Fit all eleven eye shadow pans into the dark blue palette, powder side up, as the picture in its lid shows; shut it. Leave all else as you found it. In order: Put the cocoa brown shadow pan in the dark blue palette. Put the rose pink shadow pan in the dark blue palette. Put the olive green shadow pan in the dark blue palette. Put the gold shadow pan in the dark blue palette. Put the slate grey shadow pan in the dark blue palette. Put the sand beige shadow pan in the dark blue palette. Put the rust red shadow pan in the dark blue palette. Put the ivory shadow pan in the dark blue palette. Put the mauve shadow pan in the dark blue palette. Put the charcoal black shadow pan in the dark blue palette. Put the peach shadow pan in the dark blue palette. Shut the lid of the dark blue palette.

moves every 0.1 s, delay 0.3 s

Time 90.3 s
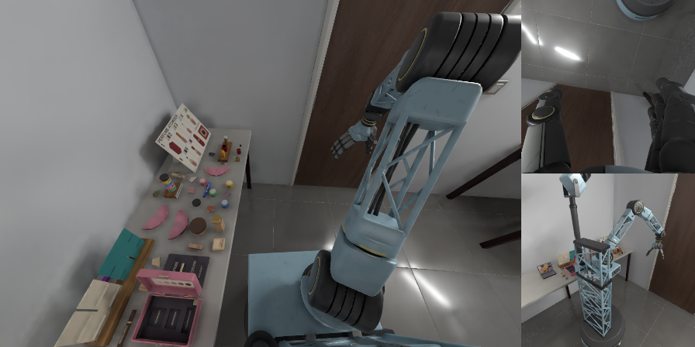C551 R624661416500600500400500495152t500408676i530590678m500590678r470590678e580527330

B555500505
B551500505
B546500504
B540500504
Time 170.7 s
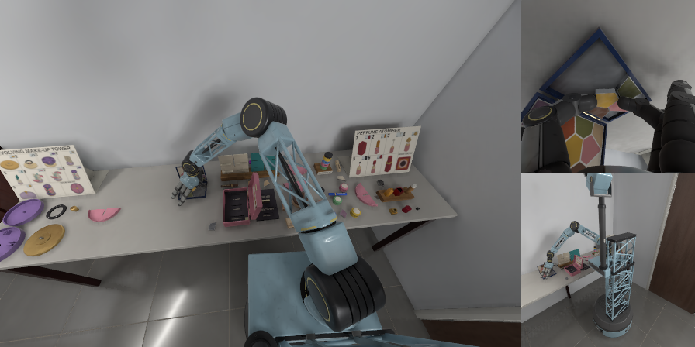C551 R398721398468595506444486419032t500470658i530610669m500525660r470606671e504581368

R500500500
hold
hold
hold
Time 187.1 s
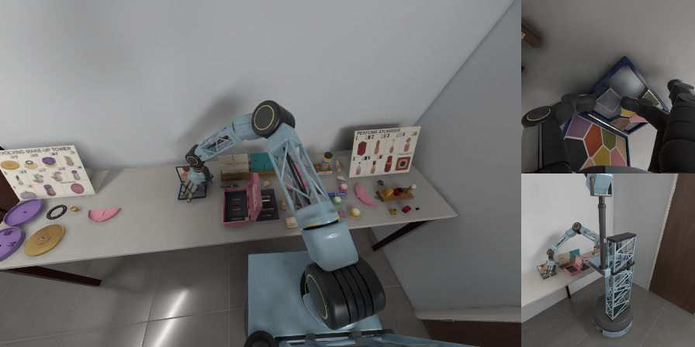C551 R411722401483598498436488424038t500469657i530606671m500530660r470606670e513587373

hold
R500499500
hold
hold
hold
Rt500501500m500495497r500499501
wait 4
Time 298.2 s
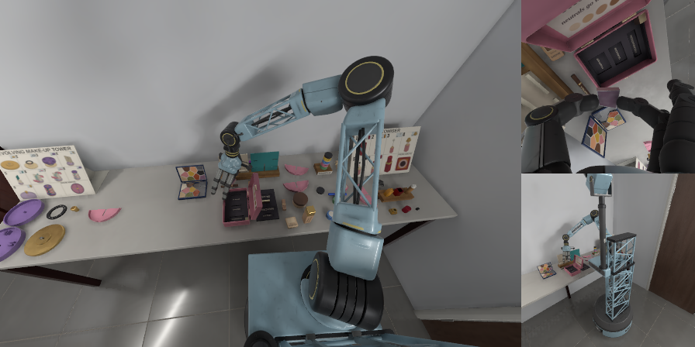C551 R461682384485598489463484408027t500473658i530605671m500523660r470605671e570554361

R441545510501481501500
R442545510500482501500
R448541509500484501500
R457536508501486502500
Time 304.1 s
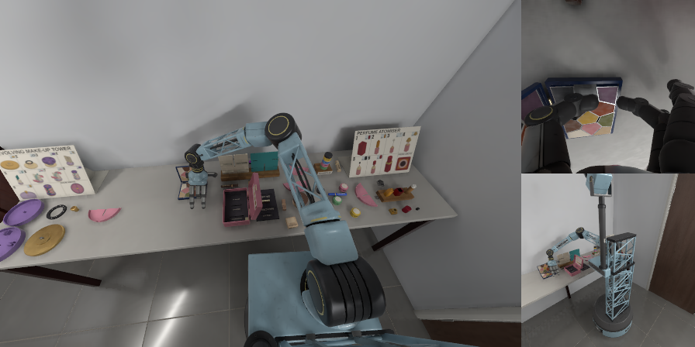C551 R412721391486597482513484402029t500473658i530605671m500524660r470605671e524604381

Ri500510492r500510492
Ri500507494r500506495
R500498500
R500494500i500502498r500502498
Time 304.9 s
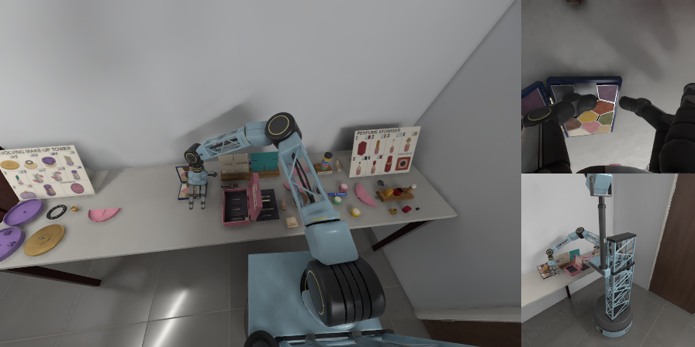C551 R412720391486597482513484402035t500470658i530624658m500528660r470624658e524604381

hold
hold
hold
hold
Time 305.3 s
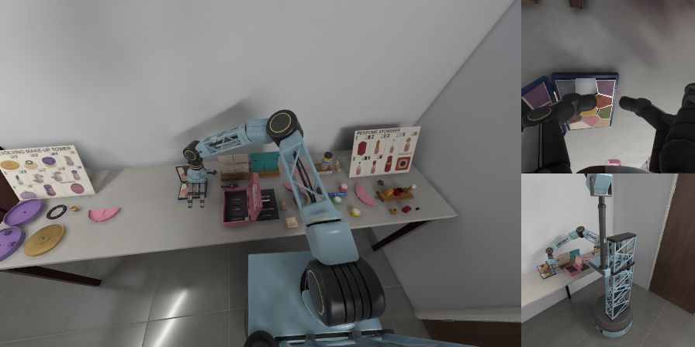C551 R412715391486597482513484402035t500470658i530624657m500528660r470624657e525601381

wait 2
R503496500t500497500m500503499
R508491500500499500500
R519482499499497499500m500503500
R530475499499495499500
R544467499499493498500
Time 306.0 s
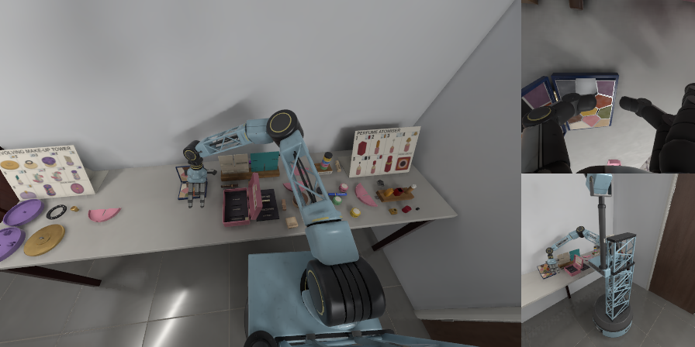C551 R413715391486597482513484402037t500469658i530624657m500529660r470624657e525601381

R554462499499491497500
R560460499498490497500
R561461501498490496500
R563462503498491496500
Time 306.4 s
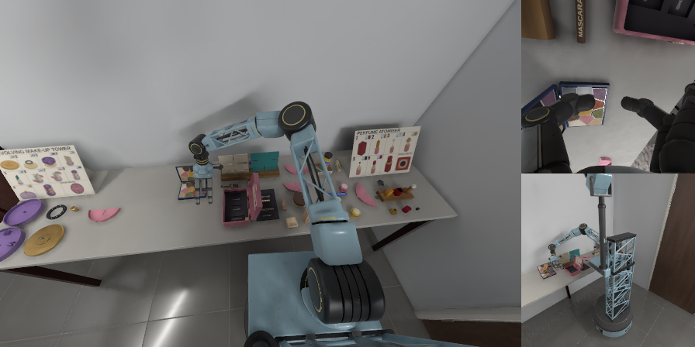C551 R427704391489597481520483404041t500467658i530624657m500531660r470624657e535593381

R563463505498491496500
R564465507498490496500
R565468509498490496500e546481485
R566472510499490496500e547483484
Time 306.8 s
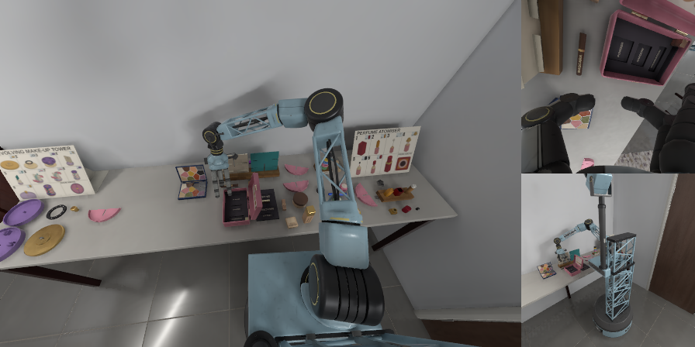C551 R448690391495598479531481407041t500467658i530624657m500531660r470624657e555581377

R568477511499489497500
R570483511500489497500
R571489511500489497500
R572495510501489497500
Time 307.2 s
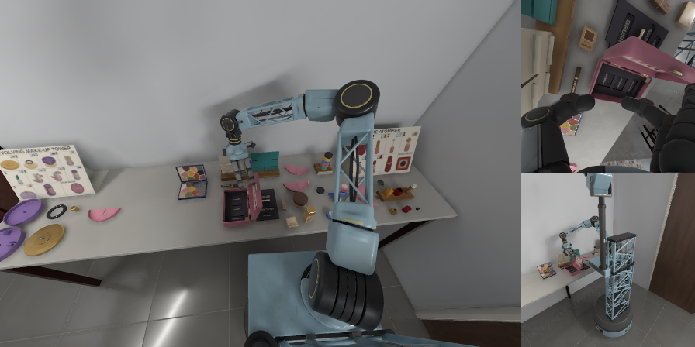C551 R477676394503597477544478413041t500467658i530624657m500531660r470624657e574572371

R572501509501488498500e546498479
R572506509501488498500
R572509509501488499500
R572511508501488499500
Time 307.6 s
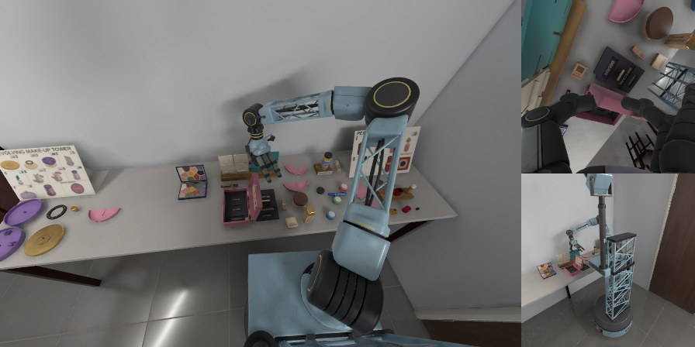C551 R506673398509597479556478420041t500467658i530624657m500531660r470624657e593567362

R571513507502488499500e542504474
R571514507502488498500e541505473
R571515507502488499500e539506472
R571515507502488499500e538506471
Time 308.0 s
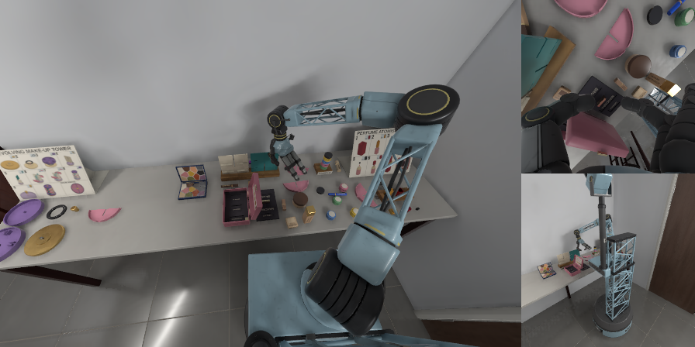C551 R535676402513598483569479431041t500467658i530624657m500531660r470624657e612567353

R571515506502488499500e536507470
R571515506502488499500e535508469
R571516506503488499500e533510468
R570516507503488500500e532511468
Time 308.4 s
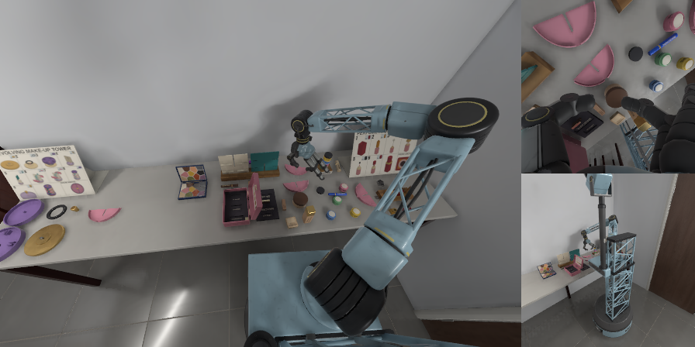C551 R563682404516598488580480443041t500467658i530624657m500531660r470624657e628570341

R570516506503488500500e530512468
R571516506502489500500e528513469
R571517506502489500500e526515470
R571517507503489500500e524516471
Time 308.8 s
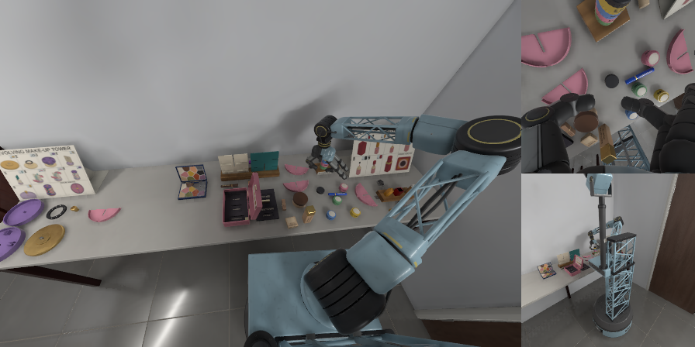C551 R592688407517598493589482457041t500467658i530624657m500531660r470624657e642574328

R570516506503488500500e523517472
R570517505503489500500e522519473
R571517506503489500500e520520475
R570519505503490500500e518522477
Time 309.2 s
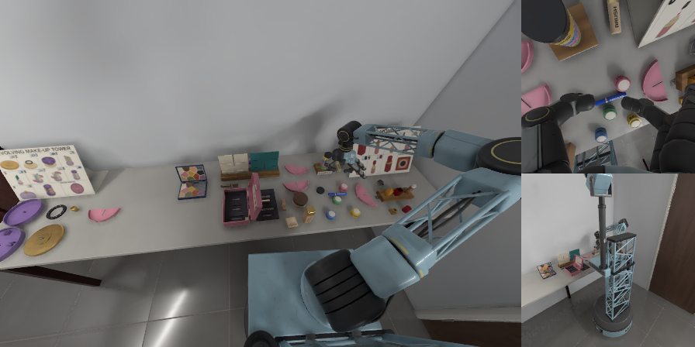C551 R620695409517599499594483472041t500467658i530624657m500531660r470624657e653580316

R570519505503491500500e516524480
R570520503502492500500e515526481
R570521503503492500500e514528484
R569523502503492499500e512529487
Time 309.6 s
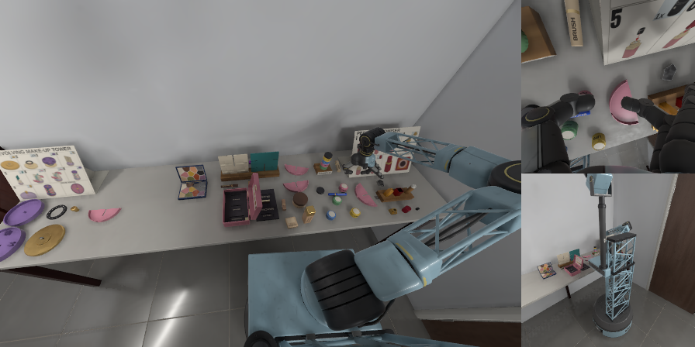C551 R649702411516599504598485486041t500467658i530624657m500531660r470624657e661589306

R566525502503493499500
R558524502502495500500
R547522502502496500500
R531517501
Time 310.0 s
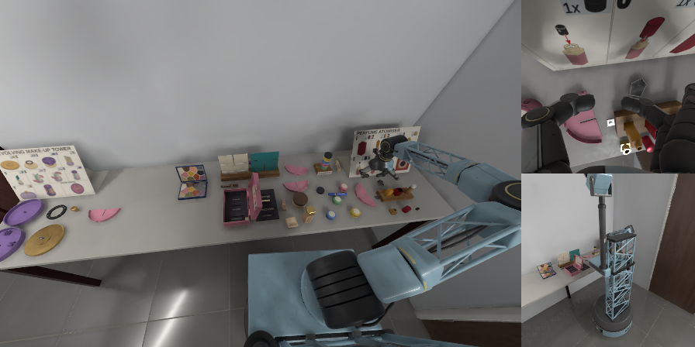C551 R674710412515599507599486496041t500467658i530624657m500531660r470624657e667600299

R517512501501499499500
R507505501
R502501501501500499500
hold
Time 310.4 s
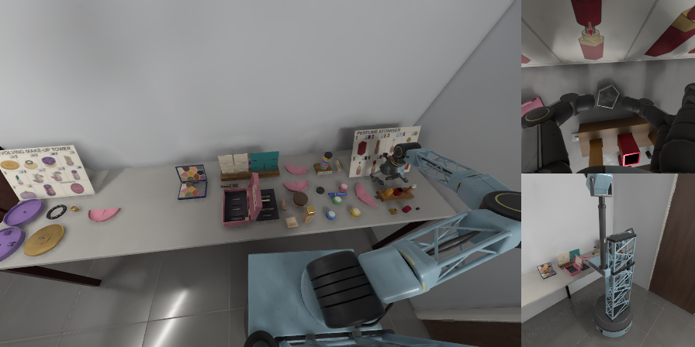C551 R694719412513599510599486502041t500467658i530624657m500531660r470624657e669610298

hold
R499500501
hold
hold
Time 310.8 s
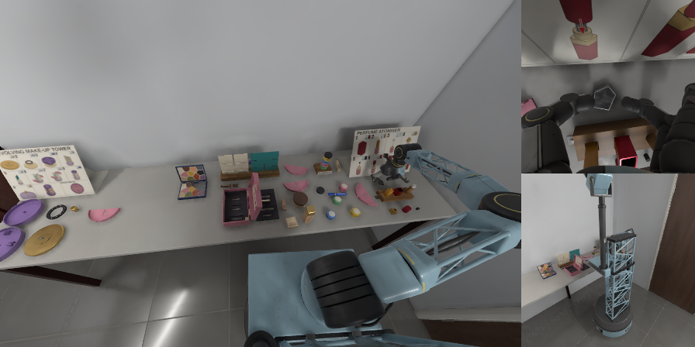C551 R695720412514598511599486502041t500467658i530624657m500531660r470624657e670611298

hold
R499500500
R499502501
R498503502
R498504502
R498504502
R498504502
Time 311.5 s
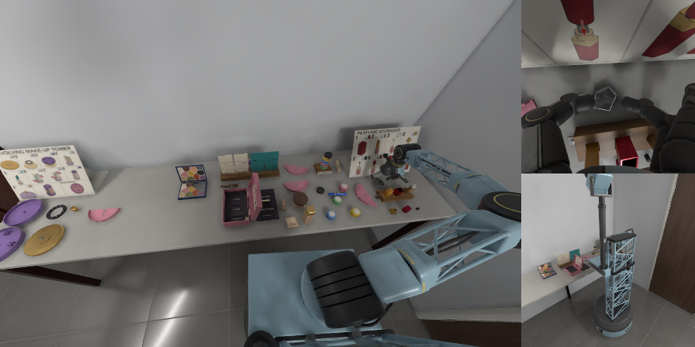C551 R695720412514598511599485502041t500467658i530624657m500531660r470624657e670611298

R498504502
R498504502500501500500
R498503501
R499503500
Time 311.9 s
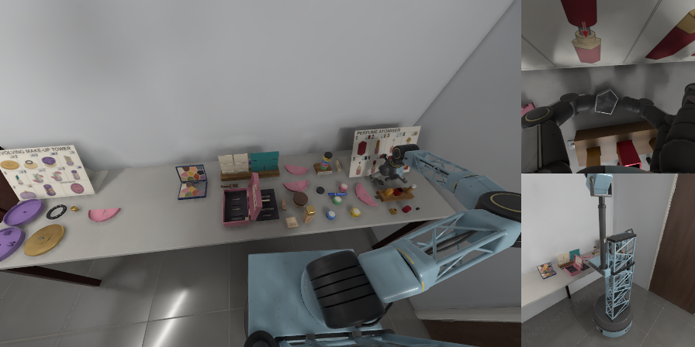C551 R694722413514598511599485502041t500467658i530624657m500531660r470624657e669612299

R500503499
R500503498
R500503498
R500503498
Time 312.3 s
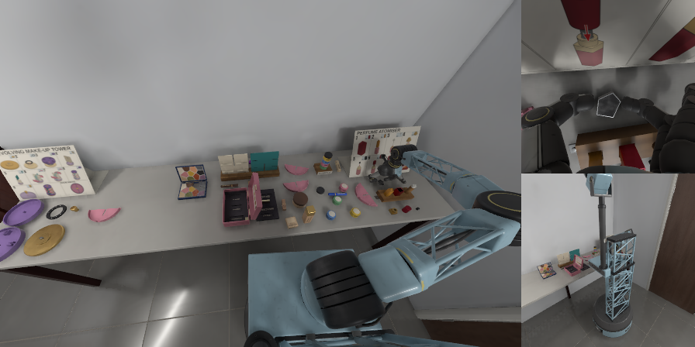C551 R694723414514598511599485501041t500467658i530624657m500531660r470624657e669613300

R500503498
R499503498
R500500500
R500499500t500499501
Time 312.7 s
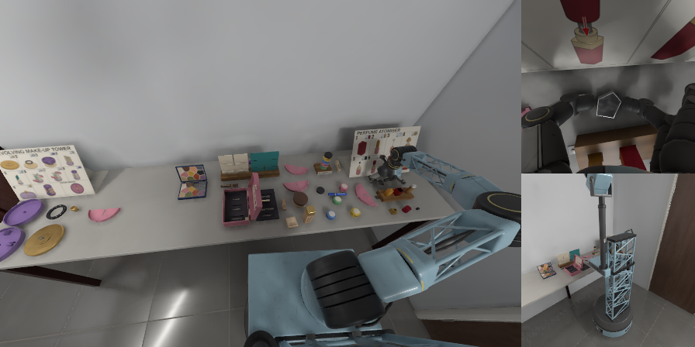C551 R694725413514598511599485501041t500467658i530624657m500531660r470624657e669613299

hold
hold
hold
hold
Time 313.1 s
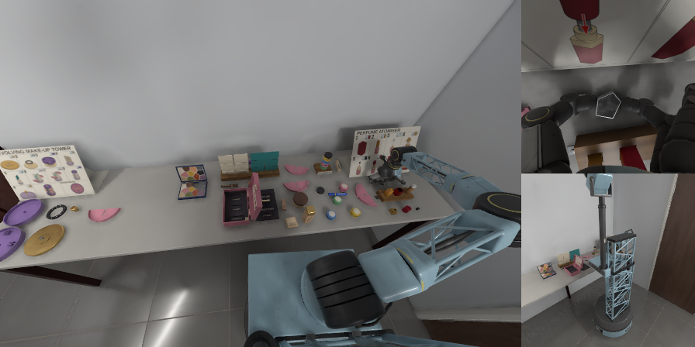C551 R694725413514598511599486501041t500467657i530624657m500531660r470624657e669614299

R501500501
R502500503
hold
R500500502
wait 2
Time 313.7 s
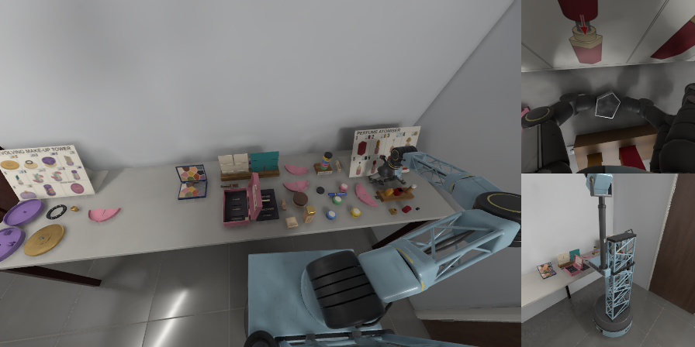C551 R694725413514598511599486501042t500467658i530624657m500531660r470624657e669614300

hold
Rt500503500m500498500
Rt500506500m500495500
Rm500495500
Rt500504500m500495500
R500500500t500503500m500495500
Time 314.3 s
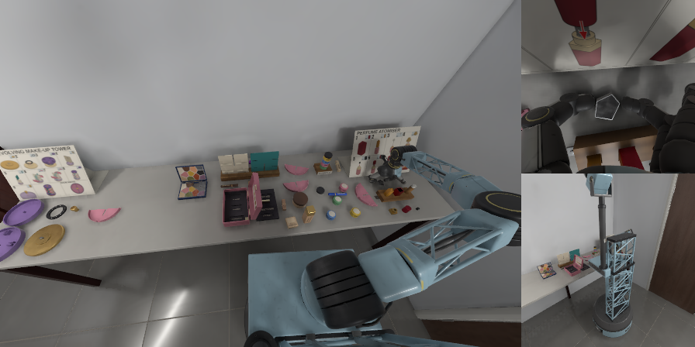C551 R694725414514598511599486501041t500467658i530624657m500531660r470624657e669614300

Rt500498500m500499500
Rt500499499i500497503m500498499r500497503
Ri500493506r500493506
Rt500502499m500497499
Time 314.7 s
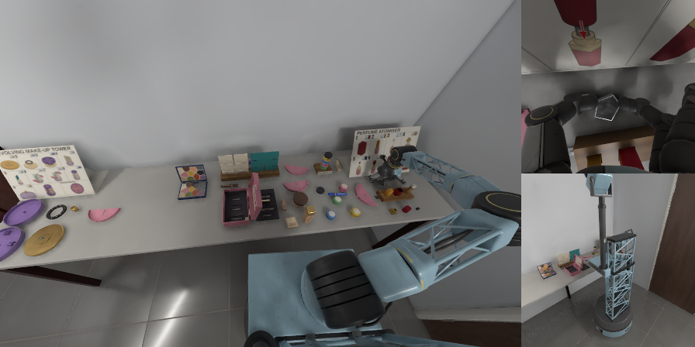C551 R694725414514598511599485501030t500472658i530624657m500525660r470624657e669614300

R498496499
R494492499500499500500i500496503m500497499r500495504
R483484497500497500500t500502500i500495503r500495504
R470478495500496500500i500495503
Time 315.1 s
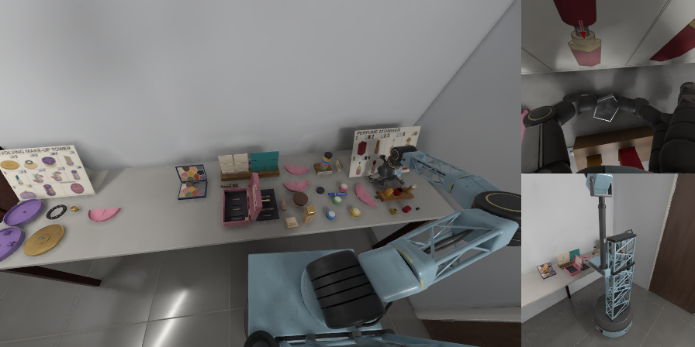C551 R694725414514598511599485501030t500471657i530619662m500524660r470619662e669614300

R455471492499494499500t500501501i500509492m500500501r500510492
R445470490499493500500t500504500m500497501
R459480493499494500500t500505500m500496501
R483492496t500505500i500504497m500496500
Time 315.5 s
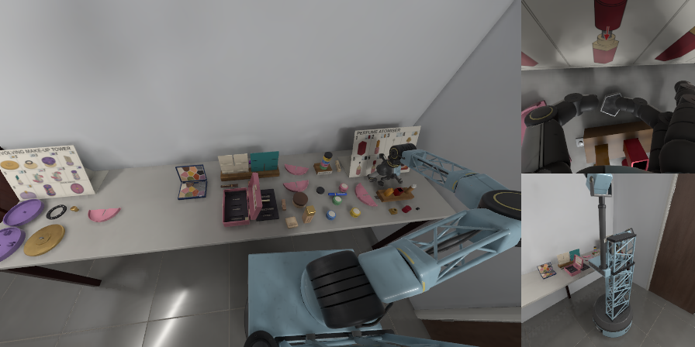C551 R690721413514598511599485504026t500473657i530614665m500522659r470614666e669608298

Rt500504500m500495500
Rt500504500m500495500
Rm500495500
R500500500500500500500t500504500m500495500
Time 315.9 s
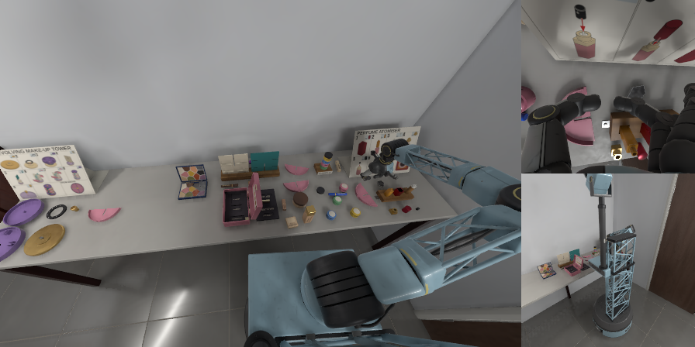C551 R673711410515598512598484512018t500477658i530624657m500518660r470623659e668599296

R500500500t500504500m500495500
Rt500504500m500495500
Rt500505500m500495500
Rt500501499m500505500
